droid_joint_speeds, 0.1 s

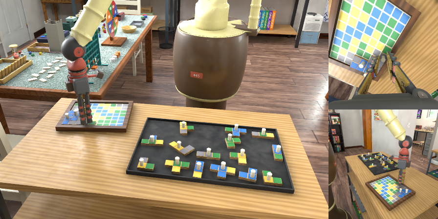R joints 25 54 22 64 1 40 11, 678 -296 51, 0 1 -100, 59 81 0, 24. Torso joints 383. Camera 1436 408 668, -78 -37 -51, -43 90 0

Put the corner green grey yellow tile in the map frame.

[0.01, -0.09, 0.00, 0.06, 0.00, 0.03, -0.01, 0.82, 0.000]
